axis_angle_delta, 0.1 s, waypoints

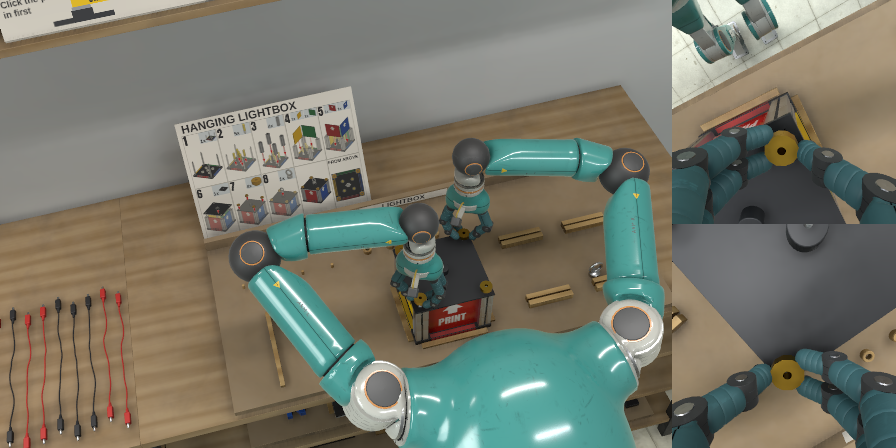R 467 -59 163, 1 0 -100, 57 82 0, 16, tips 0 -17 145, 12 17 146, -12 17 146. L 330 84 173, 0 -1 -100, 48 87 -1, 17, tips 0 17 145, 12 -16 146, -12 -16 146. Base. Camera -558 350 1549, 63 -8 -77, -22 -97 -8

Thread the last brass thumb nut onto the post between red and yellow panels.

right position: 0.0 0.0 0.0; rotation: 0.53 0.04 -0.85 0.9; gripper: 0.2; thumb: 0.0 0.6 -0.2; index: 0.0 -0.6 -0.2; middle: 0.0 -0.5 -0.2
left position: -0.1 0.0 -0.8; gripper: 0.1; thumb: 0.0 -0.5 -0.2; index: 0.0 0.4 -0.2; middle: 0.0 0.4 -0.1
base: 0.0 0.0 0.0
